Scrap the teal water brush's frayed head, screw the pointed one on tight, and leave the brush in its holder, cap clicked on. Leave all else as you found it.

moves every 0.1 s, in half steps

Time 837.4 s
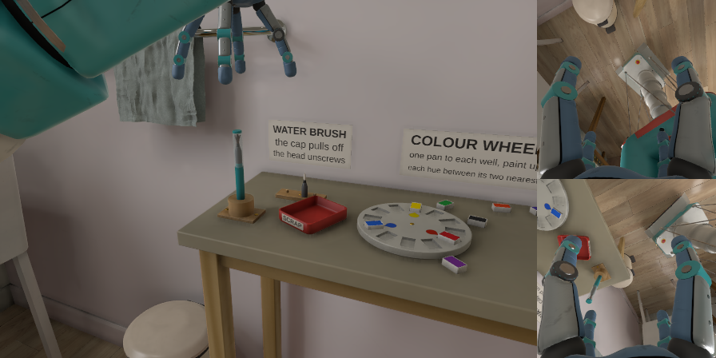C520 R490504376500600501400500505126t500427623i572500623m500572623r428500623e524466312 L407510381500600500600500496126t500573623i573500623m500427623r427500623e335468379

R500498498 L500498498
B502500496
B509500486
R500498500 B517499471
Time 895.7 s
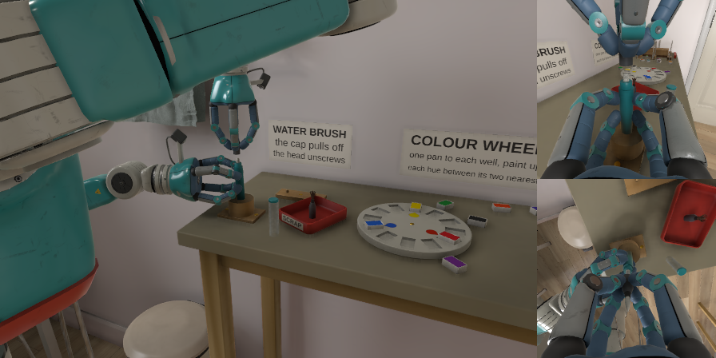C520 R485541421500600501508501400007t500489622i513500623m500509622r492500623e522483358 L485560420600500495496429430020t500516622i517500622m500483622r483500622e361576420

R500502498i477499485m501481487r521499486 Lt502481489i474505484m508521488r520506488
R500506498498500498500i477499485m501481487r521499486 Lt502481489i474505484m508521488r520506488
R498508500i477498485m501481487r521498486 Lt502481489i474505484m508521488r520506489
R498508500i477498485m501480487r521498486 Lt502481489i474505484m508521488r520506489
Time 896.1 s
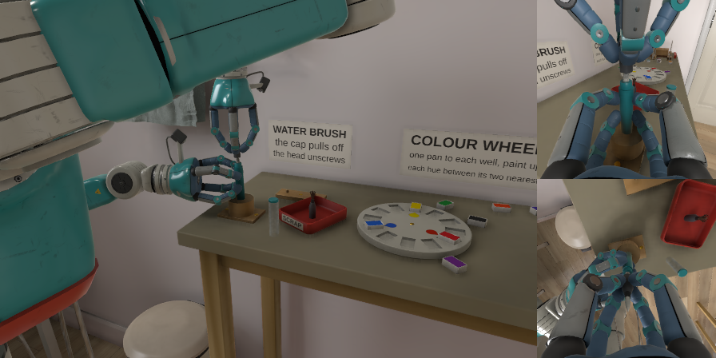C520 R484543421501600500508500400007t500489622i513500623m500510622r492500623e522483359 L485560420600500495496429430020t500516622i517500622m500483622r483500622e361576420

R500506498i477498485m501480487r521498486 Lt502481489i474505484m508521488r520506489
R500506498i477498485m501481487r521498486 Lt502481489i474505484m508521488r520506488
R500506498i477498485m501481487r521498487 Lt502481489i474505484m508521488r520506488
R498504498i477498485m501481487r521498487 Lt502481489i474505484m508521488r520506489
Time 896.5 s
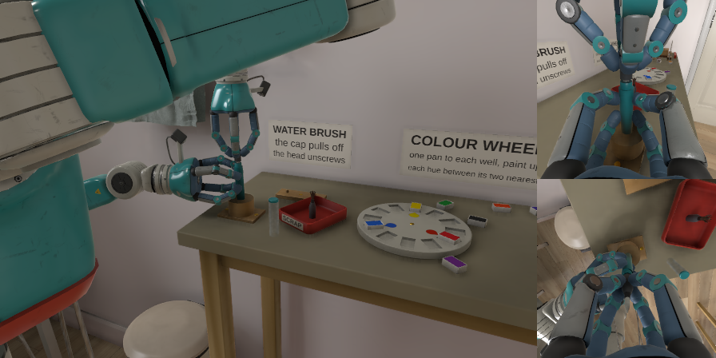C520 R485545421501600500508500400007t500489622i512500623m500510622r492500623e522485359 L485560420600500495496429430020t500516622i517500622m500483622r483500622e361576420

R500498498i477498485m501481487r521498486 Lt502481489i474505484m508521488r520506489
Ri477498485m501481487r521498486 Lt502481489i474505484m508521488r520506489
R500498500i477498485m501481487r521498486 Lt502481489i474505484m508521488r520506489
Ri477498485m501481487r521498486 Lt502481489i474505484m508521488r520506489
R498498498i477498485m501481487r521498486 Lt502481489i474505484m508521488r520506489
Ri477498485m501481487r521498486 Lt502481489i474505484m508520488r520506488
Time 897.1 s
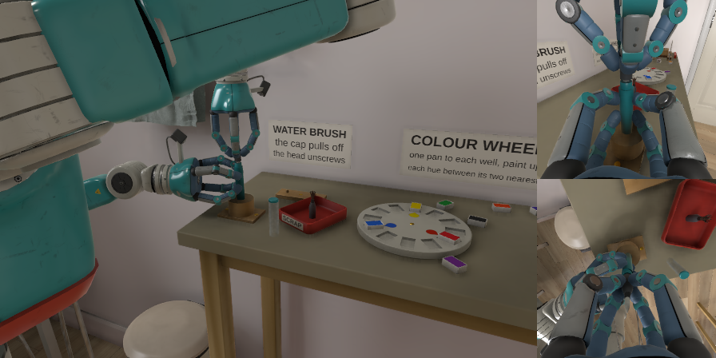C520 R485544421501600500508500400007t500489622i512500623m500510622r492500623e522485359 L485560420600500495496429430020t500516622i517500622m500483622r483500622e361576420

Ri477498485m502481487r521498486 Lt502481489i474505484m508520488r520506488
R498498500500508500500i477498485m502481487r521498486 Lt502481489i474505484m508521488r519506489
R498498500500520500500i477498485m502481487r521498486 Lt502481489i474505484m508520489r519506489
R498500500500548500500i477498485m502481487r521498486 Lt502481489i474505484m508520489r519506489
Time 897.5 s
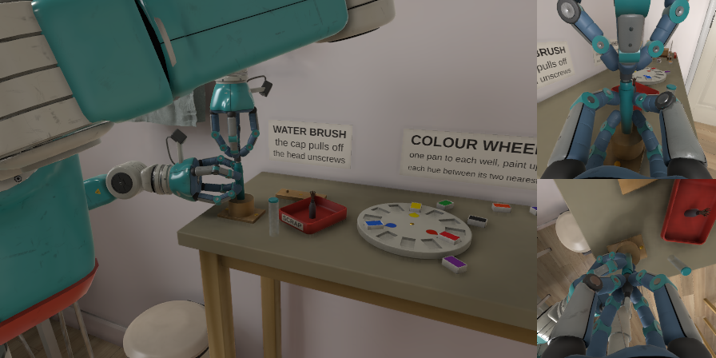C520 R485545421501600500496500400007t500489622i512500623m500510622r492500623e522484359 L485560420600500495496429430020t500516622i517500622m500483622r483500622e361576420

R500500500500582500500i477498485m502481487r521498486 Lt502481489i474505484m508520489r520506489
R500500500500598500500i477498485m502481487r521498486e496488500 Lt502481489i474505484m508520489r520506489
R500500500500604500500t500515491i477498485m502481488r521498486 Lt502481489i474505484m508520489r519506489
R500500500500606500500i477498486m502481488r521498487 Lt502481489i474505484m508520489r519506489
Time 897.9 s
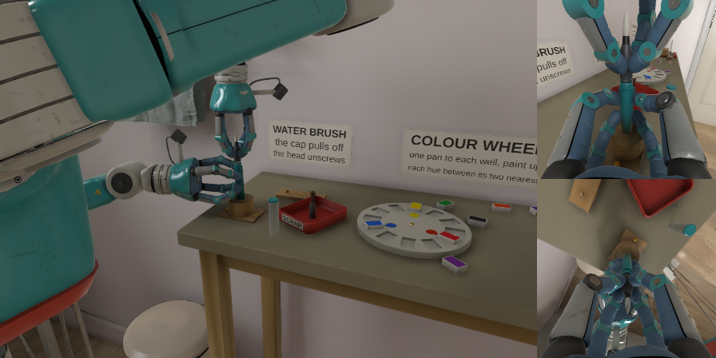C520 R485545421500600500431500428007t500489622i512500623m500510622r492500623e521482359 L485560420600500495496429430020t500516622i517500622m500483622r483500622e361577420

R500500500500606500500i477498486m502481488r521498487e496488500 Lt502481489i474505484m508520489r519506489
R500500500500604502500i477498485m502481487r521498486 Lt502481489i474505484m508520489r519506489
R500500500500604502500i477498485m502481488r521497486 Lt502481489i474505484m508520489r519506489
R502500500500604500500i477497485m502481488r521497486e494482500 Lt502481489i474505484m508520489r519506489
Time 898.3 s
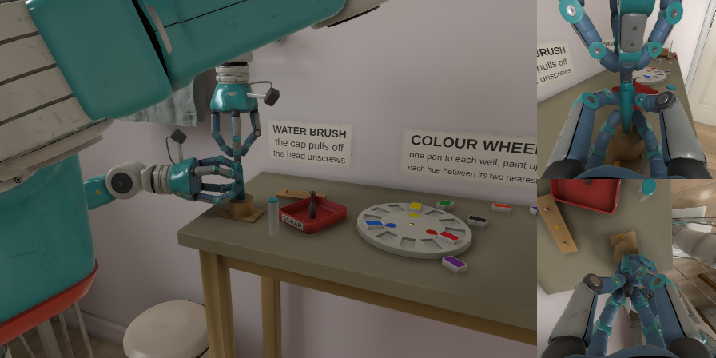C520 R485545422499600500400499497007t500489622i512500623m500510622r492500623e521480359 L485560420600500495496429430020t500516622i517500622m500483622r483500622e361577420

R502500498498606500500i477497485m502481487r521497486 Lt502481489i474505484m508520489r519506489
R500500498498606500500i477497485m502481487r521497486 Lt502481489i474505484m508520489r519506489
R500500498500604500500i477497485m502481487r521497486e496486498 Lt502481489i474505484m508520489r519506489
R502500498500604500500i477497485m502481487r521497486 Lt502481489i474505484m508520489r519506489
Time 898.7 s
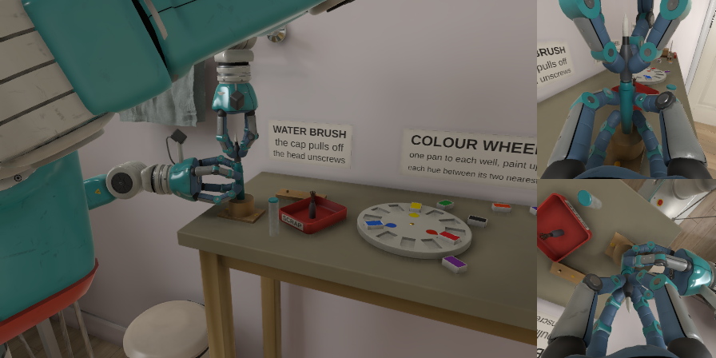C520 R485545422499600500428499569007t500489622i513500623m500510622r492500623e519476359 L485560420600500495496429430020t500516622i517500622m500483622r483500622e361576420

R500500496500604500500i477497486m502481488r521497487 Lt502481489i474505484m508520489r519506489
R500500496500604500500i477497486m502481488r521497487e492482498 Lt502481489i474505484m508520489r519506489
R500500496500604500500i477497485m502481488r521497486 Lt502481489i474505484m508520489r519506489
R500500496500604502500i477497485m502481488r521497486 Lt502481489i474505484m508520489r519506489
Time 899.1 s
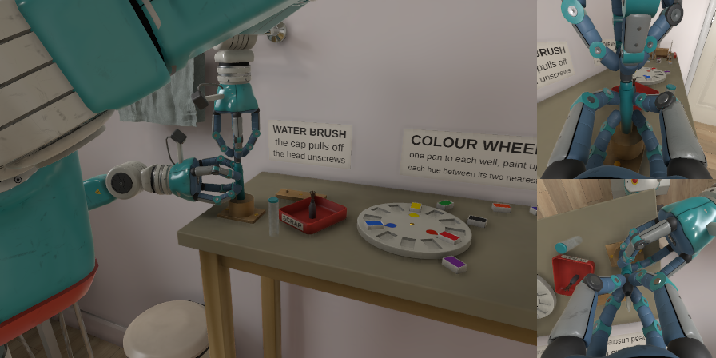C520 R486545421499600501497499600007t500489622i513500623m500510622r492500623e518473358 L485560420600500495496429430020t500516622i517500622m500483622r483500622e361577420

R500500496500606502500i477497485m502481488r521497486e490480500 Lt502481489i474505484m508520489r519506489
R500500496498604500500i477497485m502481488r521497487 Lt502481489i474505484m508520489r519506489
R496500498498604500500i477497485m502481488r521497487 Lt502481489i474505484m508520489r519506489
R498500498500604500500i477497485m502481488r521497487e486478501 Lt502481489i474505484m508520489r519506489
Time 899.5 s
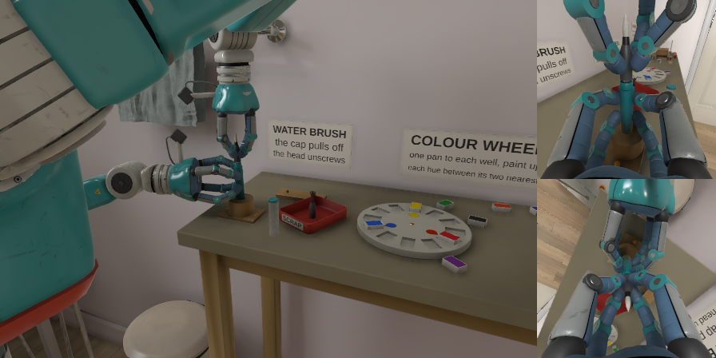C520 R486545421499600501568500573007t500489622i513500623m500510622r492500623e516469358 L485560420600500495496429430020t500516622i517500622m500483622r483500622e361577420

R498500496500604500500i477497485m502481488r521497486 Lt502481489i474505484m508520489r519506489
R496498496500604500500i477497485m502481488r521497486 Lt502481489i474505484m508520489r519506489
R496498498500604500500i477497485m502481488r521497486e482476503 Lt502481489i474505484m508520489r519506489
R498496498500604500500i477497485m502481488r521497486 Lt502481489i474505484m508520489r519506489
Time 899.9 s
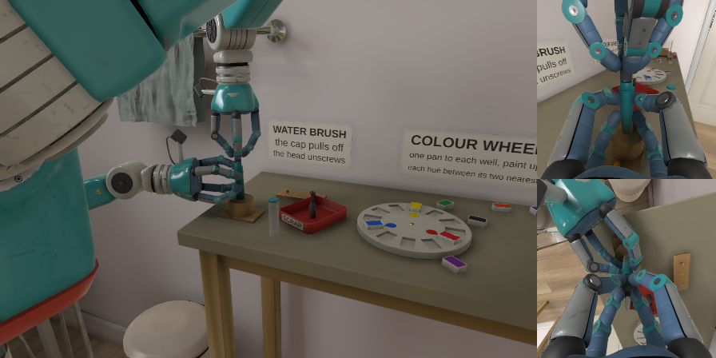C520 R485545421500600501600500504007t500489622i513500623m500510622r492500623e512463358 L485560420600500495496429430020t500516622i517500622m500483622r483500622e361576420

R496494498498604500500i477497485m502481488r521497486 Lt502481489i474505484m508520489r519506489
R496494498498604500500t501515490i477497485m502481488r521497486e474474505 Lt502481489i474505484m508520489r519506489
R498494500500604500500i477497485m502481488r520497486 Lt502481489i474505484m508520489r519506489
R498492500500574500500i477497485m502481488r520497486 Lt502481489i474505484m508520489r519506489
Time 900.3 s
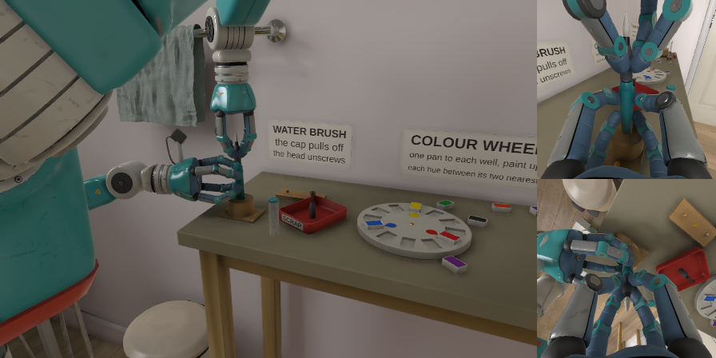C520 R485544421500600500576500435007t500489622i513500623m500510622r492500623e507458359 L485559420600500495496429430020t500516622i517500622m500483622r483500622e361577420

R498494500500532500500i477497485m502481488r521497487 Lt502481489i474505484m508520489r519506489
Ri477497485m502481488r520497487 Lt502481489i474506484m508520489r519506489
Ri477497485m502481488r520497487 Lt502481489i474506484m508520489r519506489
Rt501514492i479498487m502483490r519498488 Lt502481489i474506484m508520489r519506489
R500496498500496500500t500506497i490499495m501492496r509499496 Lt502481489i474506484m508520489r519506489
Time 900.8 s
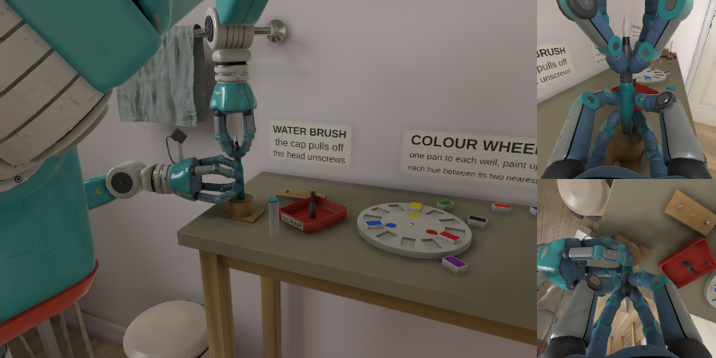C520 R485544421500600500571500430007t500489622i513500623m500510623r492500623e506458360 L485559420600500495496429430020t500516622i517500622m500483622r483500622e361577420

R500496498500490500500t500499500i501500500m500501500r499500500 Lt502481489i474506484m508520489r519506489
R500496498500458500500t500498500i502500500m500502500r498500500 Lt502481489i474506484m508520489r519506489
R500496500500418500500t500498500i502500500m500503500r497500500e516516497 Lt502481489i474506484m508520489r519506489
R500498500502396500500t500498499i502500499r497500499 Lt502481489i474506484m508520489r519506489
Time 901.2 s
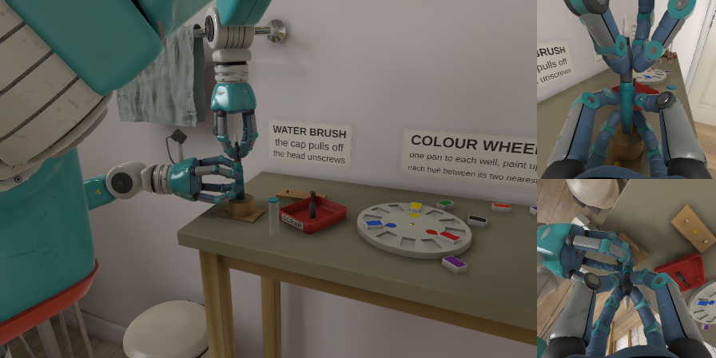C520 R485544421500600500590500456012t500487623i515500623m500512623r489500624e508460359 L485560420600500495496429430020t500516622i517500622m500483622r483500622e361577420

R500498500502392500500 Lt502481489i474506484m509520489r519506489
R500500500500392500500t500500499i501500500e520524499 Lt502481489i474506484m509520489r519506489
R500500500500390500500t500500501m500502499r496500500 Lt502481489i474506484m509520489r519506489
R500498500500390500500t500500501m500502500 Lt502481489i474506484m509520489r519506489
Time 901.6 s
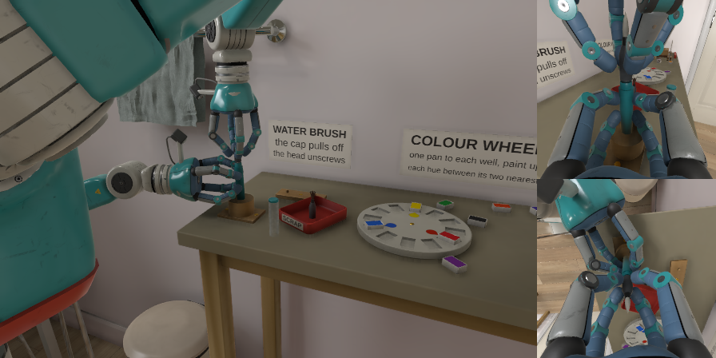C520 R485544421500600501594499535015t500486622i517500623m500514623r487500623e513465359 L485560420600500495496429430020t500516622i517500622m500483622r483500622e361576420

R500498498500390500500e514520499 Lt502481489i474506484m509520489r519506489
R500498500500390500500t500499500 Lt502481489i474506484m509520489r519506489
R498498500500392500500m500501500 Lt502481489i474506484m509520489r519506489
R500498498500392500500t500498500e512522501 Lt502481489i474506484m509520489r519506489
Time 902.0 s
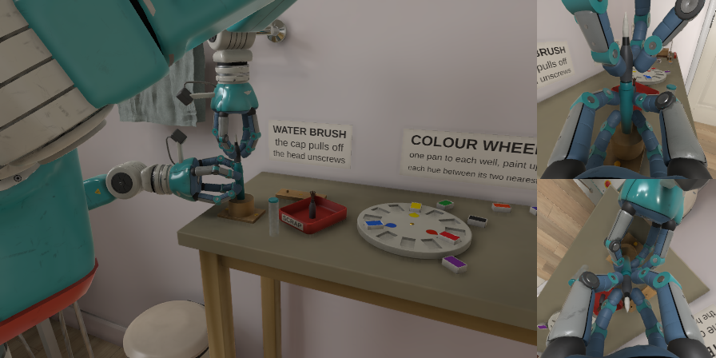C520 R485545421500600501538499592017t500485623i517500623m500515623r484500623e516470359 L485560420600500495496429430020t500516622i517500622m500483622r483500622e361576420

R500498498500390500500m500501500 Lt502481489i474506484m509520489r519506489
R498496500500392500500 Lt502481489i474506484m509520489r519506489
R500498500500392500500e508516500 Lt502481489i474506484m509520489r519506489
R500498498500390500500 Lt502481489i474506484m509520489r519506489
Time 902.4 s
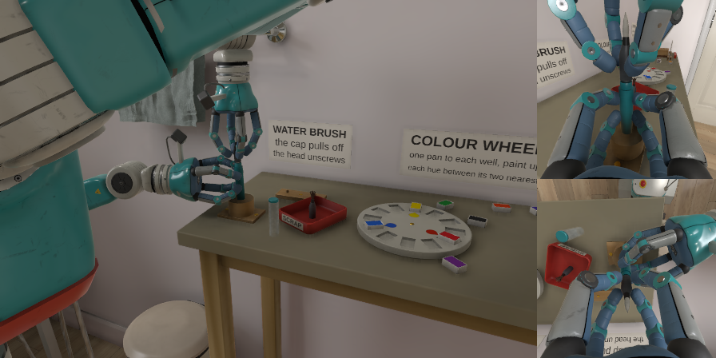C520 R485545421500600500459500591019t500483623i517500623m500516623r484500623e519474358 L485560420600500495496429430020t500516622i517500622m500483622r483500622e361576420

R498496498500390500500 Lt502481489i474506484m509520489r519506489
R498498498500390500500e506516500 Lt502481489i474506484m509520489r519506489
R500498500500390500500 Lt502481489i474506484m509520489r519506489
R498496500502390500500 Lt502481489i474506484m509520489r519506489
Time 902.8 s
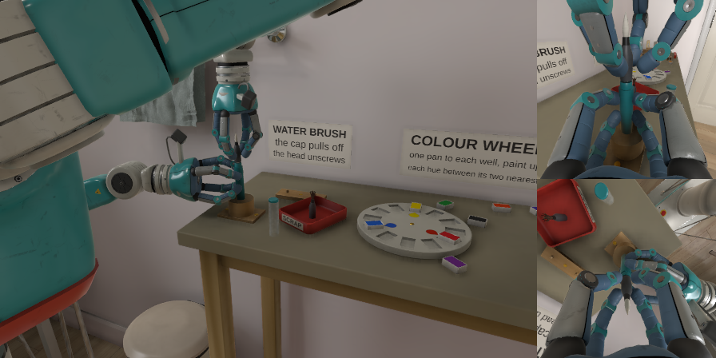C520 R485545421500600500405500532019t500483623i517500623m500516623r484500623e520478359 L485560420600500495496429430020t500516622i517500622m500483622r483500622e361576420

R498498498500390500500e506516500 Lt502481489i474506484m509520489r519506489
R500498498500392500500 Lt502481489i474506484m509520489r519506489
R498498500500390500500e504512500 Lt502481489i474506484m509520489r519506489
R498498500500390500500 Lt502481489i474506484m509520489r519506489
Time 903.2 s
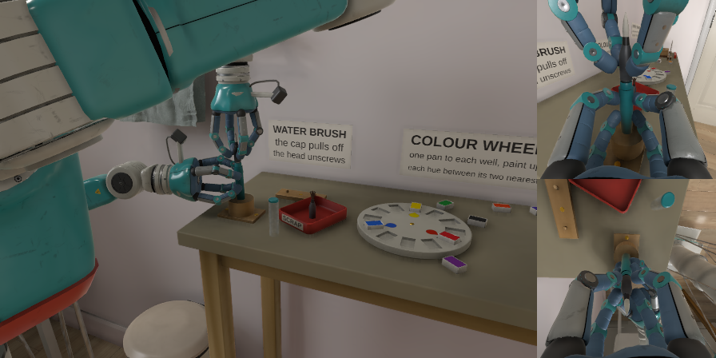C520 R485545421500600500412500453019t500483623i517500623m500516623r484500623e521481359 L485560420600500495496429430020t500516622i517500622m500483622r483500622e361576420

R498496498500390500500 Lt502481489i474506484m509520489r519506489
R500498498500392500500e504510498 Lt502481489i474506484m509520489r519506489
R500498498502392500500 Lt502481489i474506484m509520489r519506489
R498496498500392500500 Lt502481489i474506484m509520489r519506489
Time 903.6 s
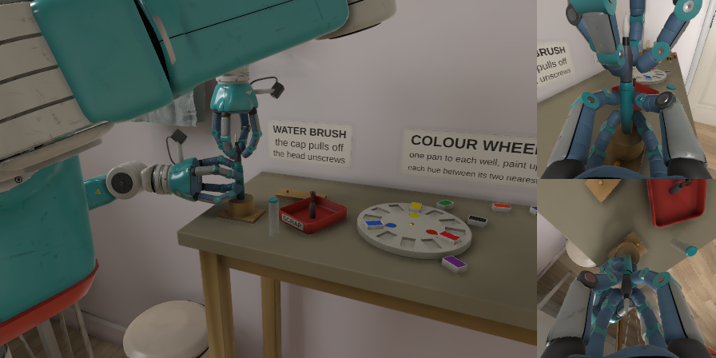C520 R485545421500600500474500403019t500483623i517500623m500516623r484500623e522484359 L485560420600500495496429430020t500516622i517500622m500483622r483500622e361577420

R500496498500392500500e502510502 Lt502481489i474506484m509520489r519506489
R500498500500422500500 Lt502481489i474506484m509520489r519506489
R498498500500466500500 Lt502481489i474506484m509520489r519506489
R498498498500492500500 Lt502481489i474506484m509520489r519506489
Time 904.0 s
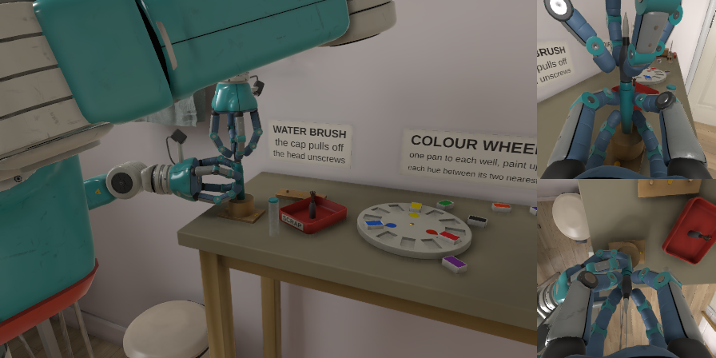C520 R485545421501600500528500404019t500483623i517500623m500516623r484500623e522486359 L485560420600500495496429430020t500516622i517500622m500483622r483500622e361576420

Lt502481489i474506484m509520489r519506489
Rt500501500i498500500m500499500r501500500 Lt502481489i474506484m509519489r519506489
R500498500500504500500t500504500i495500500m500496500r504500500 Lt502481489i474506484m509519489r519506489
R500498500500508500500i495500500 Lt502481489i474506484m509519489r519506489
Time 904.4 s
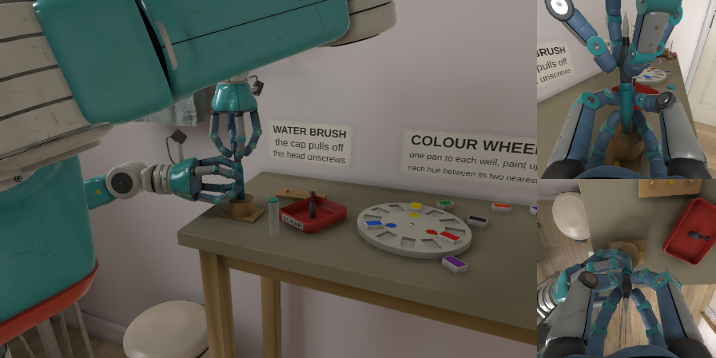C520 R485545421501600500528500404017t500485623i515500623m500515623r485500623e523486359 L485560420600500495496429430020t500516622i517500622m500483622r483500622e361576420

R498496498500514500500t500504500i495500500m500495500r504500500 Lt502481489i474506484m509519489r519506489
R498496498500520500500t500504500i495500500m500495500r505500500 Lt502481489i474506484m509519489r519506489
R500498498500546500500t500504500i499500500m500495500r505500500 Lt502481489i474506484m509519489r519506489
R500498498500582500500t500504498i493500496m500493497r506500497e498488498 Lt502481489i474506484m509519489r519506489
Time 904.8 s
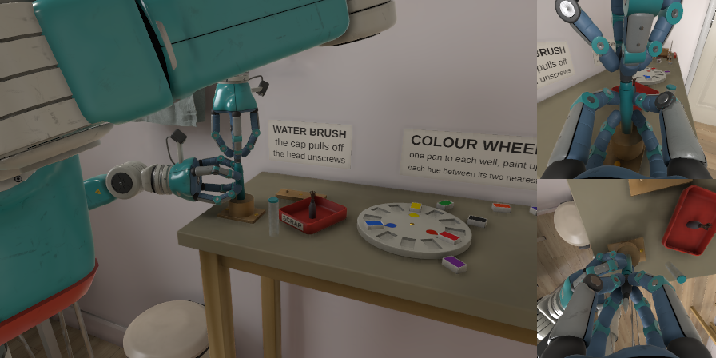C520 R485544421500600500508500400010t500488624i512500624m500512624r488500624e522485359 L485560420600500495496429430020t500516622i517500622m500483622r483500622e361576420

R500498498500602500500t500510494i483500490m500484490r516500490 Lt502481489i474506484m509519489r519506489
R498498500500608498500t500515490i476500484m500478484r522500484 Lt502481489i474506484m509519489r519506489
R498498500500608498500t500515490i476500484m500477484r523500484e494486502 Lt502481489i474506484m509519489r519506489
R498496498500608500500t500516489i475500482m500476483r523500483 Lt502481489i474506484m509519489r519506489
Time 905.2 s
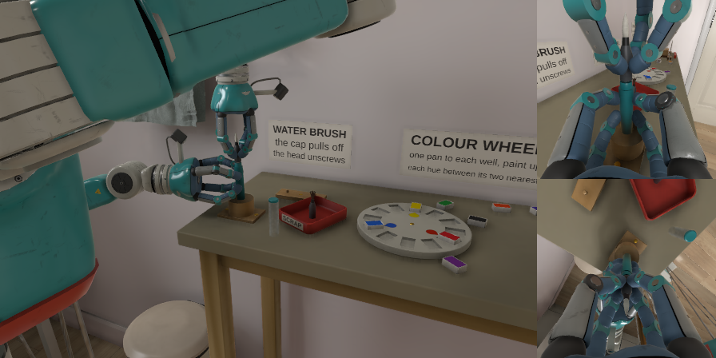C520 R485545421501600500436500424007t500490622i510500623m500510623r490500622e522482359 L485560420600500495496429430020t500516622i517500622m500483622r483500622e361576420

R500496498500608500500t500515490i475500483r523500484 Lt502481489i474506484m509519489r519506489
R500496498500610500500e496484498 Lt502481489i474506484m509519489r519506489
R498496500500608500500i477500484m500477484r522500485 Lt502481489i474506484m509519489r519506489
R498496498500608500500t500514491i477500485m500478485 Lt502481489i474506484m509519489r519506489
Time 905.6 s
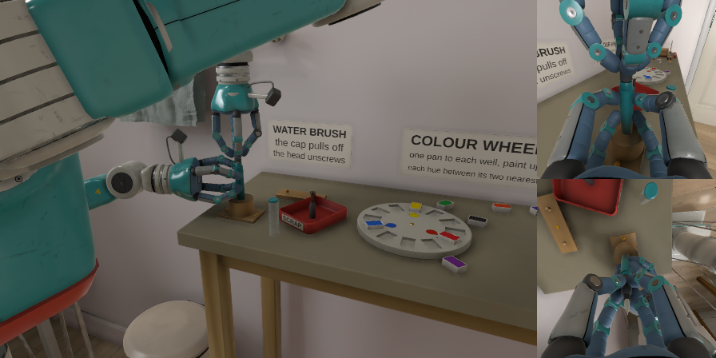C520 R485545421500600500400500494007t500490622i510500623m500510623r490500622e521480359 L485559420600500495496429430020t500516622i517500622m500483622r483500622e361576420

R500496498500608500500i477500484m500477484e494484500 Lt502481489i474506484m509519489r519506489
R500496498500608500500i477500485m500478485 Lt502481489i474506484m509519489r519506489
R498496500500608500500t500515490i476500483m500477483r523500484e492480500 Lt502481489i474506484m509519489r519506489
R498496498500608500500 Lt502481489i474506484m509519489r519506489
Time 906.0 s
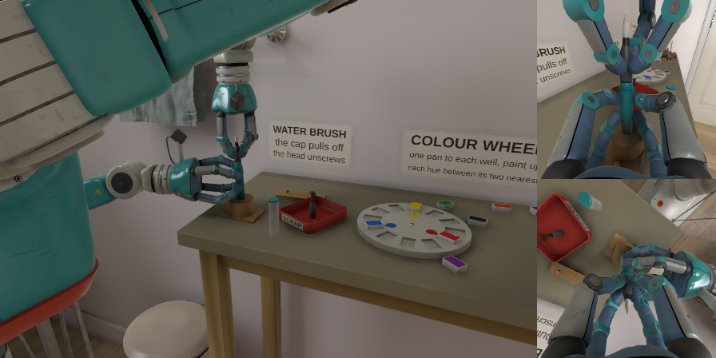C520 R485545421499600500427499568007t500490622i510500623m500510623r490500622e519476358 L485560420600500495496429430020t500516622i517500622m500483622r483500622e361576420

R500496498500608500500 Lt502481489i474506484m509519489r519506489
R500496498500608500500t500513492i478500486m500479486r520500486e490482502 Lt502481489i474506484m509519489r519506489
R498496498500608500500t500511493i481500488m500482488r518500488 Lt502481489i474506484m509519489r519506489
R498496498500608500500t500513492i478500486m500479486r520500487 Lt502481489i474506484m509519490r519506489
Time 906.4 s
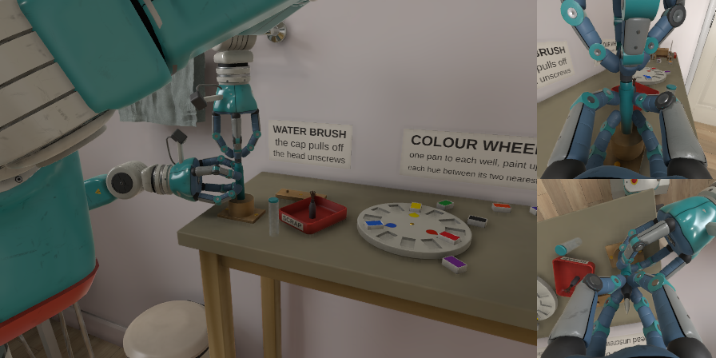C520 R485545421500600501499499600007t500489622i510500623m500510622r490500622e518472358 L485560420600500495496429430020t500516622i517500622m500483622r483500622e361577420

R500496498500608500500t500515491i476500484m500477484r523500485e488478501 Lt502481489i474506484m509519490r519506489
R500496498500608500500t500513492i478500486m500479486r521500487 Lt502481489i474506484m509519489r519506489
R498496500500610500500t500515491i476500484m500477484r523500485 Lt502481489i474506484m509519489r519506489
R498496498500608502500i476500483r523500484e484478503 Lt502481489i474506484m509519489r519506489
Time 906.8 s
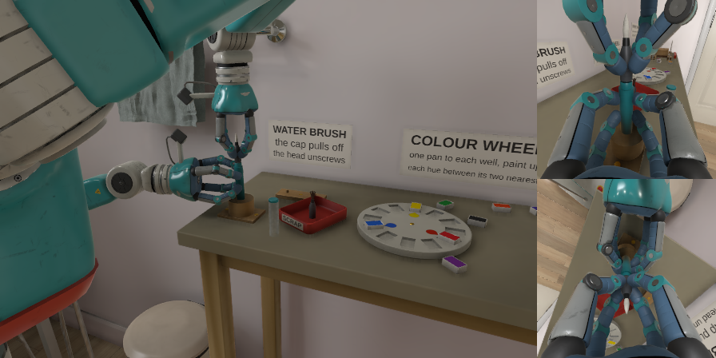C520 R485545421500600501572499570007t500489622i510500623m500510622r490500622e515468359 L485560420600500495496429430020t500516622i517500622m500483622r483500622e361576420

R500496498500608500500 Lt502481489i474506484m509519490r519506489
R498496498500606500500i477500484r522500485 Lt502481489i474506484m509519490r519506489
R498496498500608500500t500511494i482500489m500483489r517500490e480476503 Lt502481489i474506484m509519490r519506489
R500496498500610500500t500510494i483500490m500483490r516500490 Lt502481489i474506484m509519489r519506489
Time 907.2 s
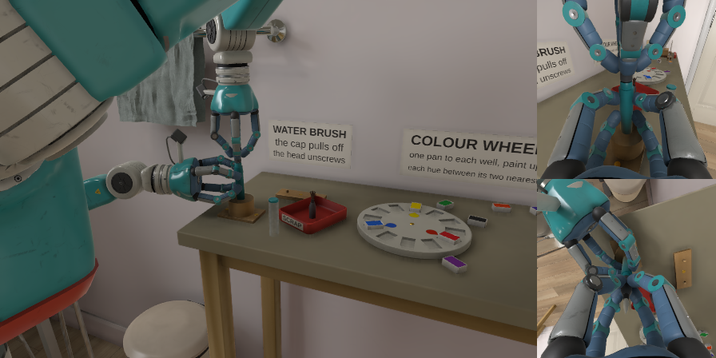C520 R485545421500600501600500496008t500489622i510500623m500510622r490500622e511463359 L485560420600500495496429430020t500516622i517500622m500483622r483500622e361576420

R498496500500610500500t500512493i481500488m500482489r518500489 Lt502481489i474506484m509519489r519506489
R498496498500606500500t500514492i478500486m500479487r521500487e476476505 Lt502481489i474506484m509519489r519506489
R500496498500574500500t500515490i476500483m500477484r523500484 Lt502481489i474506484m509519490r519506489
R498496498500532500500t500515491i477500485r522500485 Lt502481489i474506484m509519490r519506489
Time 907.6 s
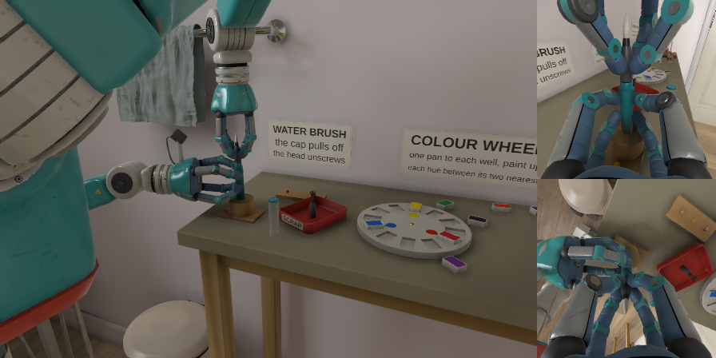C520 R485545421501600501573500431007t500489622i510500623m500510622r490500622e507458360 L485560420600500495496429430020t500516622i517500622m500483622r483500622e361577420

Rt500511494i483500490m500483490r516500490 Lt502481489i474506484m509519490r519506489
R500496498 Lt502481489i474506484m509519489r519506489
Rt500510495i484500491m500485491r515500491 Lt502481489i474506484m509519489r519506489
R500496498500496500500t500505497i492500496m500493496r507500496 Lt502481489i474506484m509519490r519506489
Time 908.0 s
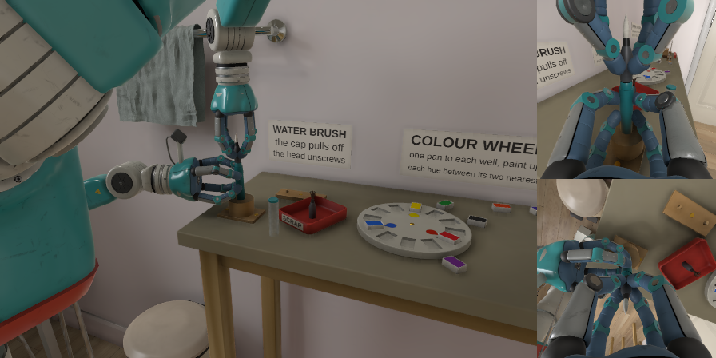C520 R485545421501600501571500429008t500489623i511500623m500510623r489500622e507458360 L485560420600500495496429430020t500516622i517500622m500483622r483500622e361577420

R500496498500488500500t500500499i500500499m500501500r500500499 Lt502481489i474506484m509519490r519506489
R498496500500458500500t500498500i502500500m500501500r499500500 Lt502481489i474506484m509519490r519506489
R498496500500420500500t500497500i503500500m500502500r498500500e518518497 Lt502481489i474506484m509519490r519506489
R500496498500396502500m500502500r498500500 Lt502481489i474506484m509519490r519506489
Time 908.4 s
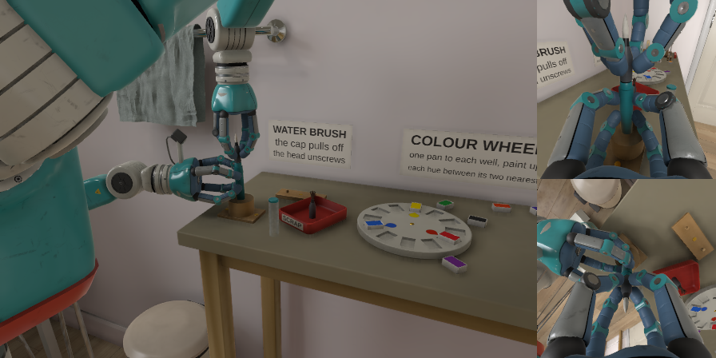C520 R485545421500600501593500464013t500486623i513500623m500513623r487500623e509460360 L485560420600500495496429430020t500516622i517500622m500483622r483500622e361577420

R500498498500390502500e522524495 Lt502481489i474506484m509519490r519506489
R500500500502392500500 Lt502481489i474506484m509519490r519506489
R498498500502392500500t500499500i502500500m500502500r498500500 Lt502481489i474506484m509519490r519506489
R498498498500390500500m500502500e516522499 Lt502481489i474506484m509519489r519506489
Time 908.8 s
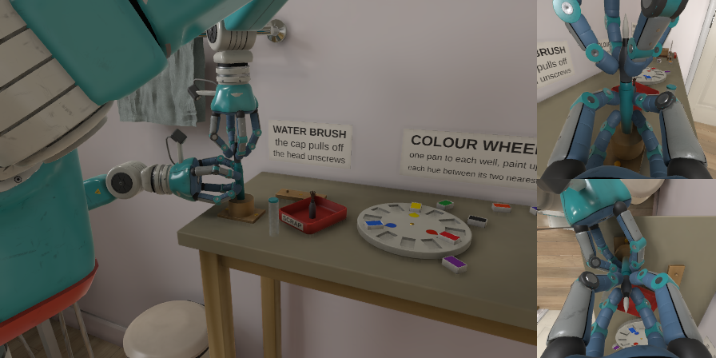C520 R485545421499600501590500544016t500485622i515500623m500515623r485500623e514466359 L485560420600500495496429430020t500516622i517500622m500483622r483500622e361577420

R500498498500390500500i502500500 Lt502481489i474506484m509519489r519506488
R498496500500390500500t500499501 Lt502481489i474506484m509519490r519506489
R498498500500390500500m500501500r499500501e512522501 Lt502481489i474506484m509519490r519506489
R500498500500390500500 Lt502481489i474506484m509519489r519506489
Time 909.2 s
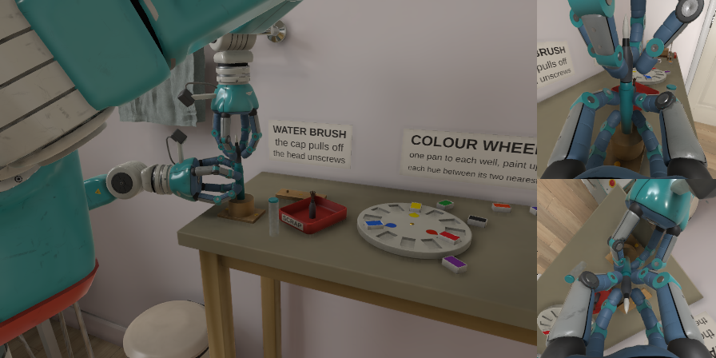C520 R485545421499600500528500596019t500484623i516500623m500516623r484500623e517471359 L485560420600500495496429430020t500516622i517500622m500483622r483500622e361577420

R500496498500392500500e510518500 Lt502481489i474506484m509519489r519506489
R498496498500392502500 Lt502481489i474506484m509519489r519506489
R498498498500390502500e508518500 Lt502481489i474506484m509519490r519506489
R500500498500390500500 Lt502481489i474506484m509519490r519506489
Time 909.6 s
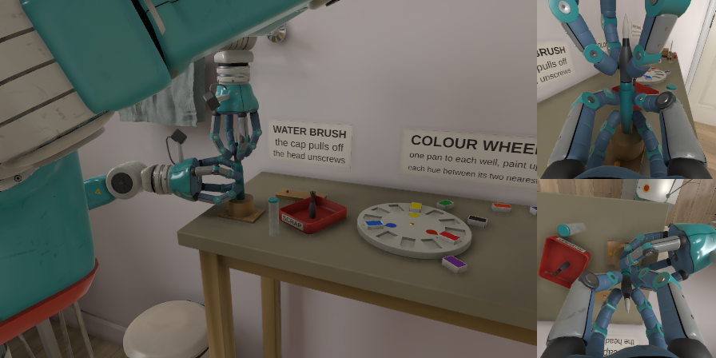C520 R485545421499600499450500586019t500484623i516500623m500516623r484500624e519475359 L485560420600500495496429430020t500516622i517500622m500483622r483500621e361576420

R498498500502390500500 Lt502481489i474506484m509519490r519506489
R498498500500390500500e506514500 Lt502481489i474506484m509519489r519506489
R500496498500390500500 Lt502481489i474506484m509519489r519506489
R498496498500390500500 Lt502481489i474506484m509519489r519506489
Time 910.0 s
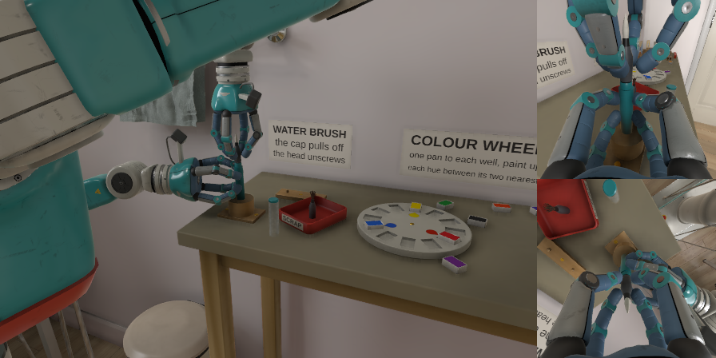C520 R485545421500600499403500522019t500484623i516500623m500516623r484500624e520478359 L485560420600500495496429430020t500516622i517500622m500483622r483500622e361576420

R498498498500390500500e504512500 Lt502481489i474506484m509519490r519506489
R500498500500390500500 Lt502481489i474506484m509519490r519506489
R498496500502390500500 Lt502481489i474506484m509519490r519506489
R498498498500392502500e506514498 Lt502481489i474506484m509519489r519506489
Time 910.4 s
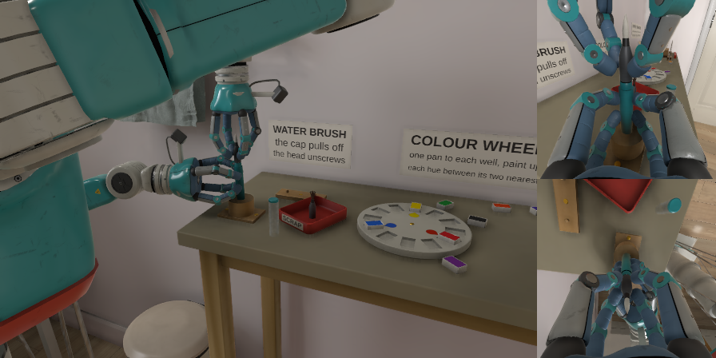C520 R485545421501600500418500443019t500484623i516500623m500516623r484500624e521482359 L485560420600500495496429430020t500516622i517500622m500483622r483500622e361576420

R500498498500390500500 Lt502481489i474506484m509519489r519506489
R500498500500390500500 Lt502481489i474506484m509519489r519506489
R498498498500392500500e504510498 Lt502481489i474506484m509519490r519506489
R498498498500392502500 Lt502481489i474506484m509519490r519506489
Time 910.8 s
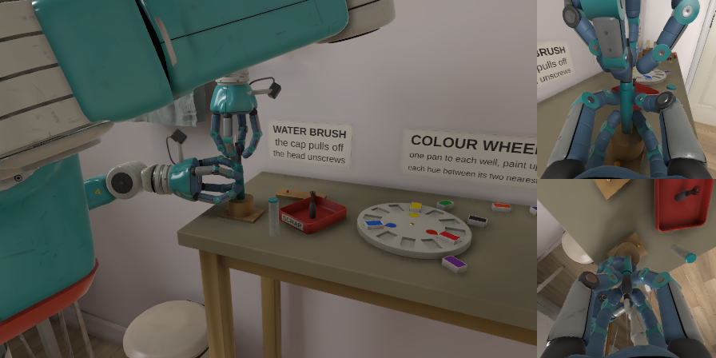C520 R485545421501600500485500401019t500484623i516500623m500516623r484500624e522485359 L485560420600500495496429430020t500516622i517500622m500483622r483500621e361576420

R498496498500392500500 Lt502481489i474506484m509519490r519506489
R500498500502422500500 Lt502481489i474506484m509519489r519506489
R500498500502466500500 Lt502481489i474506484m509519489r519506489
Lt502481489i474506484m509519489r519506489
